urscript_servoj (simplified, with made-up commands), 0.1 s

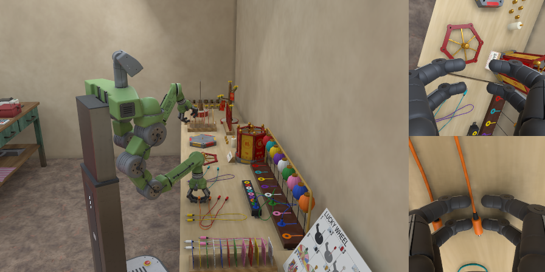R joints -12 -41 60 88 129 134 -1, 361 -144 -3, 3 -2 -100, -80 60 -3, 12, tips 18 -14 130, 18 13 130, -18 14 130, -18 -14 131. L joints 17 5 73 62 125 141 -76, 597 357 298, 49 16 -86, 87 -11 48, 28, tips 18 22 131, 18 -22 131, -18 -22 131, -18 22 131. Torso joints 644. Base. Camera -511 -1654 1019, 48 80 -34, 86 -52 0
right: servoj([-0.2092, -0.7194, 1.0431, 1.5394, 2.2553, 2.3309, -0.0121])
right: rq_move(231)
right: set_thumb([0.018, -0.014, 0.130])
right: set_index([0.018, 0.013, 0.130])
right: set_middle([-0.018, 0.014, 0.130])
right: set_ring([-0.018, -0.014, 0.131])
left: servoj([0.2962, 0.0885, 1.2722, 1.0874, 2.1863, 2.4524, -1.3187])
left: rq_move(198)
left: set_thumb([0.018, 0.022, 0.131])
left: set_index([0.018, -0.022, 0.131])
left: set_middle([-0.018, -0.022, 0.131])
left: set_ring([-0.018, 0.022, 0.131])
set_torso([0.644])
set_base([0.000, 0.000, 0.0000])

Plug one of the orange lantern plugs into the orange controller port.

right: servoj([-0.2094, -0.7180, 1.0412, 1.5390, 2.2559, 2.3289, -0.0106])
right: rq_move(244)
right: set_thumb([0.018, -0.012, 0.130])
right: set_index([0.018, 0.010, 0.130])
right: set_middle([-0.018, 0.012, 0.130])
right: set_ring([-0.018, -0.011, 0.130])
left: servoj([0.2963, 0.0893, 1.2715, 1.0869, 2.1868, 2.4522, -1.3183])
left: rq_move(197)
set_base([0.000, 0.000, -0.0001])
